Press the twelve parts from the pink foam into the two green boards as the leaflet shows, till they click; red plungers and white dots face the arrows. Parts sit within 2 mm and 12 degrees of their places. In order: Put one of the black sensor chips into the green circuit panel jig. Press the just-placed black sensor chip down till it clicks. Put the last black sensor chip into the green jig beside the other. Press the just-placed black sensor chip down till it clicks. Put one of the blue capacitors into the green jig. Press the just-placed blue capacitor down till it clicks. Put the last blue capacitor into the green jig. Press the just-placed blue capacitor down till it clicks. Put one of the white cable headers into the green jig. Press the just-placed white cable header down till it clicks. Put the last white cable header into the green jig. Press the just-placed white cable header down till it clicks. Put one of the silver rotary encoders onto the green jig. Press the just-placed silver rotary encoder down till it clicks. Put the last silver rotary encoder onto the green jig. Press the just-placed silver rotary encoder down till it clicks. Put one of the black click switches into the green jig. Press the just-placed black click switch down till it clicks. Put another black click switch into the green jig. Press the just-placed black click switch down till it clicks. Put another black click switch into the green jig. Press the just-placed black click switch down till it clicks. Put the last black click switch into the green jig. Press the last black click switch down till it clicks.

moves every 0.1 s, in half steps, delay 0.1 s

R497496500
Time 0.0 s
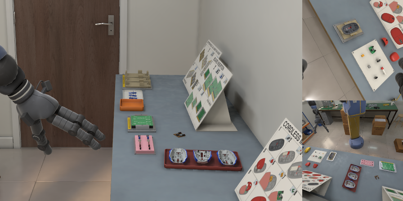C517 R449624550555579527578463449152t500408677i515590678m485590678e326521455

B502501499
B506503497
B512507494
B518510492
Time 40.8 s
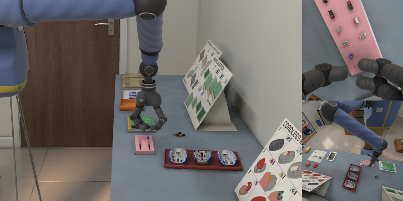C517 R501685747502600500410502543012t500482658i515517660m485516660e495541656

R499516499
R497506503
hold
hold
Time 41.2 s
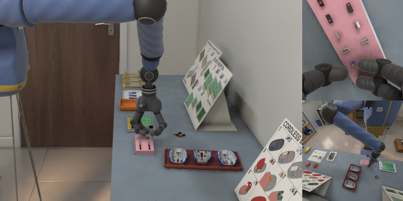C517 R501689745502600500411502546012t500482658i515517660m485516660e495544654

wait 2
R499508501
R499516501
R499512501
R499504501499500499500
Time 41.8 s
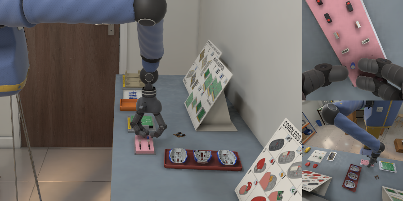C517 R501692745502600500411502545012t500482658i515517660m485516660e495546655

hold
hold
hold
hold
hold
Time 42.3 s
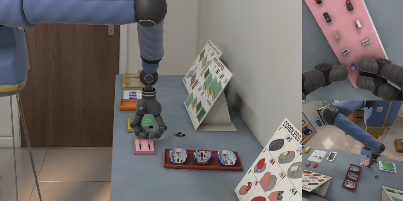C517 R501692745503600500411502545012t500482658i515517660m485516660e495546655

Rt500504500i500495500m500496500
hold
Rt500504500i500495500m500496500
Rt500504500i500495500m500495500
Ri500495500
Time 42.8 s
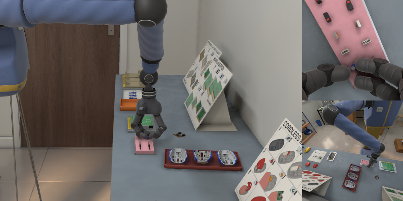C517 R501692746503600500411502545004t500486658i515513660m485513660e495546655

Rt500504500i500495500m500495500
R499494501t500500499i500499499m500501500
R499492501t500501498i500497497m500500499
R499480501
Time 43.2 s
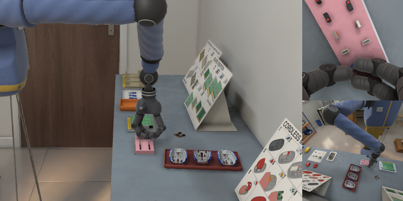C517 R501692745503600500411502545000t500488659i515511662m485508660e495546655

R497462503500498500500t500503499i500496498m500498499
R494454516500488500500e499468510
R486458536499472501500e504466534
R480468560499452501500e508470556
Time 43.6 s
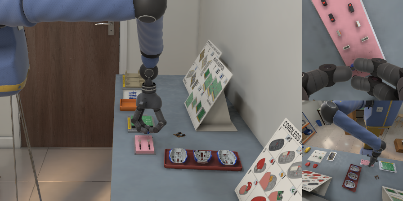C517 R501686747503600500409502542000t500488658i515511661m485508659e495541655

R474478582499434501500
R467486598499420501500
R464492608499412501500e510484610
R462500609500408500500e505484619
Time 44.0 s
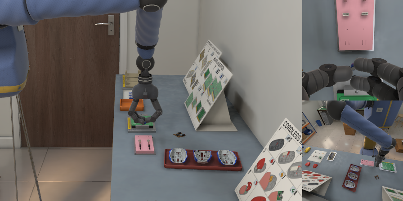C517 R496681763501600500400501496000t500488658i515511661m485507659e497535672

R464502605500410500500e499486616
R466506596501418501500
R473512583501430501500
R479520562501448501500
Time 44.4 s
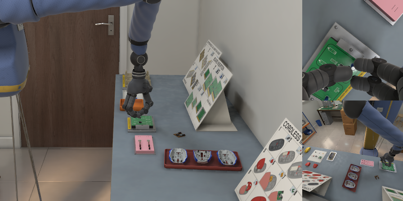C517 R488682786500600500425500434000t500488658i515511661m485507659e497532698

R486524536501470499500
R494522516501486499500
R496516504
R497510503
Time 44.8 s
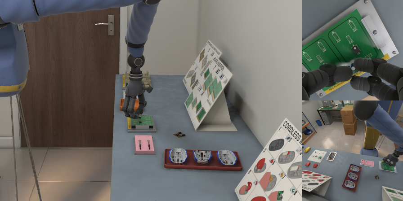C517 R485687795500600500445500416000t500488658i515511661m485507659e497535709

hold
hold
hold
Rt500502499i500495497
hold
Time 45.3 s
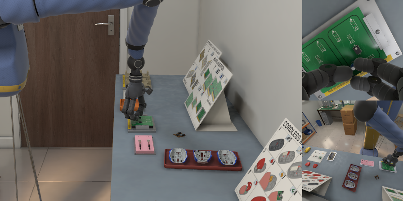C517 R485688796500600501445501416000t500488658i515511661m485507659e497536709

hold
R497498500500498500500
hold
hold
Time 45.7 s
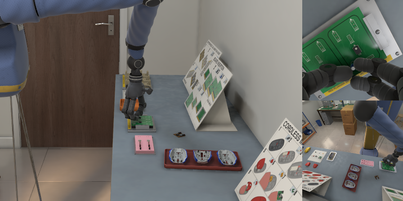C517 R485688796500600501446501416000t500488658i515511661m485507659e497536709

hold
R499498501501500499500
R499500501
R499504501
R499506501
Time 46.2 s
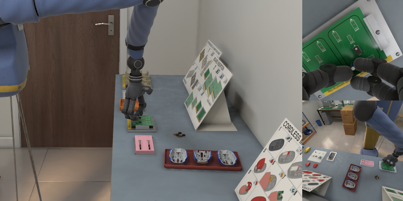C517 R485689796500600502446502416000t500488658i515511661m485507659e497536709

hold
R496500502
R497500500
R499502501
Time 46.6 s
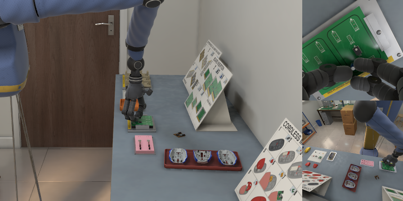C517 R485690796500600502446502416000t500488658i515511661m485507659e497537709

R499500501e500498500
hold
hold
hold
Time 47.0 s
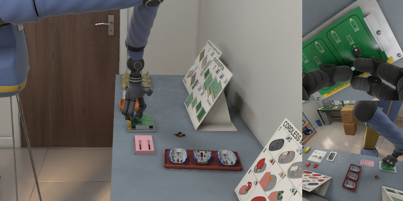C517 R485690795500600502446502416000t500488658i515511661m485507659e497536709

hold
hold
R499498501500498500500t500501499i500496498
R499498501500496500500t500501500i500499499
R499494501500498500500t500499500i500501500m500501500
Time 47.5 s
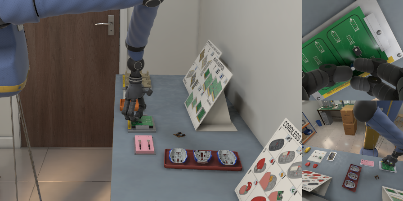C517 R485690795500600502447502416000t500488658i515511661m485507659e497536709

R499488501500502500500t500498500i500502500m500503500
R497484503500504500500t500496500i500504500m500504500
R497482506t500495500i500506500m500507501
R499488516497500500500t500496500m500506501
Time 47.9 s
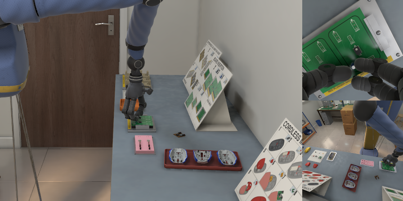C517 R485688796500600502446502416002t500486658i515512661m485510658e497535709

R500496524i500502500m500505501
R500502521497500500500
R501504514
R497510506
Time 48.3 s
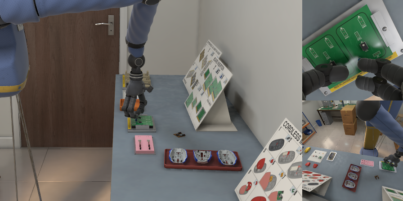C517 R486687799500600500446500416011t500482658i515517661m485516660e496535713

R496516499
R494518497i500501501
R494520500
R496516502i500504504
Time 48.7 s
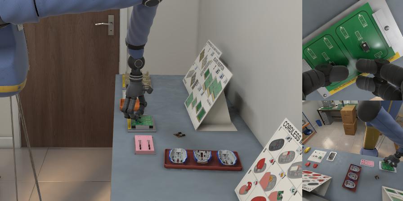C517 R485689799500600500446500416010t500482658i515514656m485516660e496537714

Ri500505507
Ri500506508
Ri500507509
R499510504i500508510
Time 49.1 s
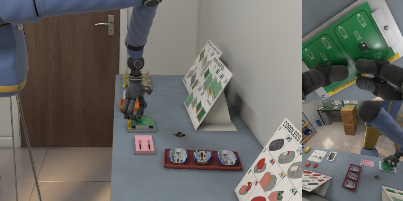C517 R485690799500600499446500416010t500482658i515513655m485516660e496537714

R500500506i500509511
R502488507i500510511
R502478504i500509509
R500472494503504500500e501480482
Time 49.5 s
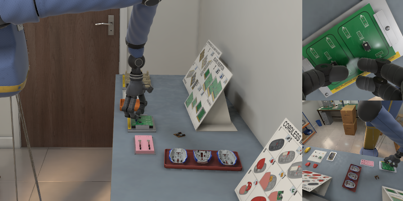C517 R486688800500600500446500416012t500482658i515518663m485516660e496536714

R503468470506514500500i500502501
R509470446509526502500i500496495e510484409
R516480423513536507500i500494494e509488381
R521488408515542508500e506500357
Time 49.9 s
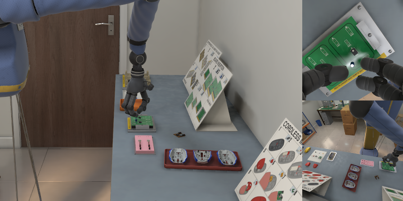C517 R488682792500600505435503425014t500482658i515520663m485516660e497531703

R523492404515544508500e502516341
R523496404515546508500i500499499e493526342
R523498404515546511500e482528342
R523500401515546514500e472530341
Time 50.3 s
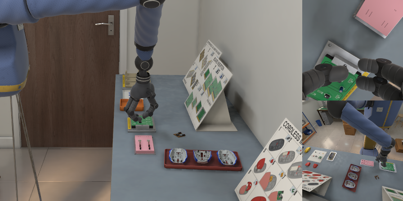C517 R493681770497599517413506452012t500482658i515517660m485516660e497533671

R522500399513546515500
R521504400513544515500
R520516407513542515500
R519524423510536512500e456540394
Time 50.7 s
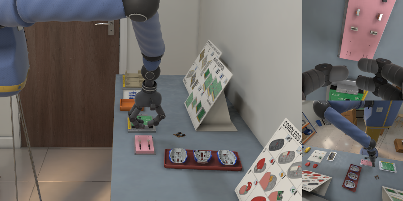C517 R498682748494596529401499485012t500482658i515517660m485516660e489539637

R512530451506522508500e473530440
R505528477503510506500
R500520494
R497514500
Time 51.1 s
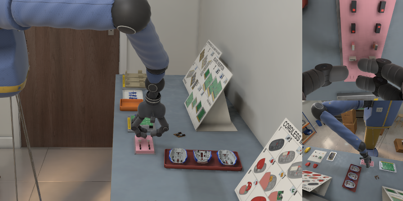C517 R501688739493594534400493499012t500482658i515517660m485516660e482546622

hold
hold
hold
hold
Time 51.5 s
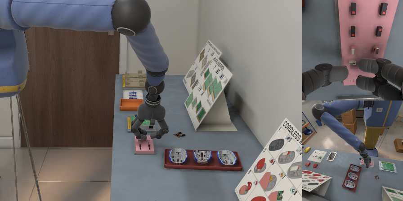C517 R501690738493594534400493499012t500482658i515517660m485516660e482548622

hold
R499504501
R500508500500502500500
R500506500
R499502501
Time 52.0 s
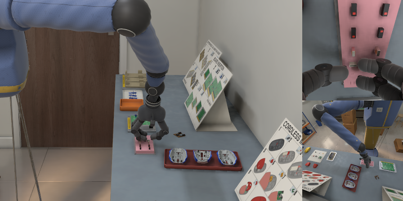C517 R501691738493594534400493500012t500482658i515517660m485516660e482549622

hold
hold
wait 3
Rt500505500i500495500m500495500
hold
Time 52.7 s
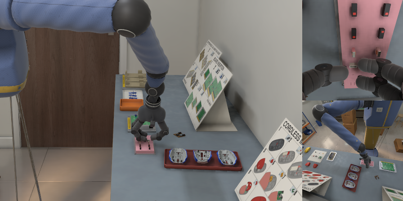C517 R501691738493594534400493500012t500482658i515517660m485516660e483549622

Ri500495500
Rt500504500i500495500m500495500
Rt500499500i500500499m500495500
Ri500498499m500499500
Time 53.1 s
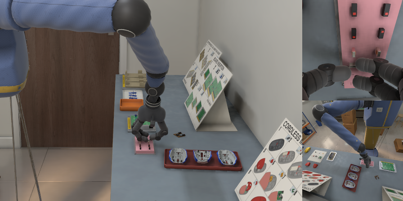C517 R501691738493594534400493500003t500486659i515513661m485510660e482549622

Rt500501498i500497498
Rt500503498m500501499
R499496501i500497499
R499490501
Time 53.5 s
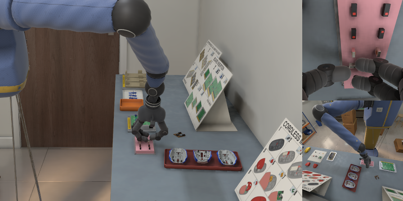C517 R501691738493594534400493500003t500486658i515513661m485509659e483549622

R499478501i500496498
R497466503t500502499
R494460516497512500500e502478507
R487462535492532503500
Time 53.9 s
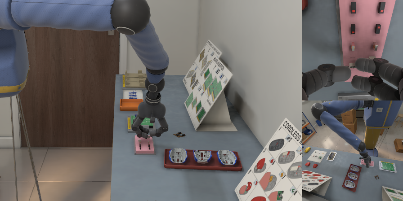C517 R501686739494594534400493501003t500486658i515513661m485509659e482547621

R483470555489548503500e520510535
R480480566489560503500e523550540
R476488570490564502500e531548561
R478494569492566500500
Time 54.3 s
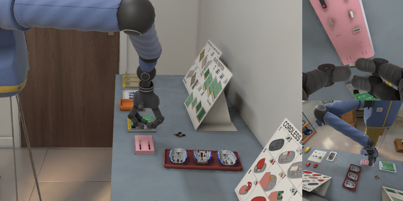C517 R498681751503596528409492540003t500486658i515513661m485509659e486549628

R478496572494566497500
R476498570496566496500
R476498570497566494500e535508616
R476500570500566494500e531504623
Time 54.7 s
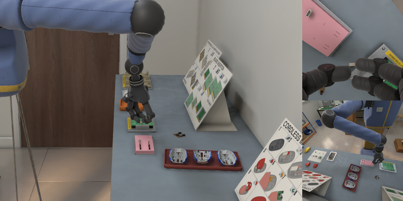C517 R494681766516597519439495579003t500486658i515513661m485509659e494554648

R478502569501566493500
R478506569502566491500
R478512569505566488500
R481518556505550491500e506506614
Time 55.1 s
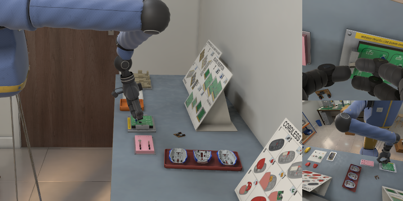C517 R489682780529595510484495599003t500486658i515513661m485509659e499556676

R487522535504530493500e502484586
R493518513501514496500e499482548
R497512503
R499506501
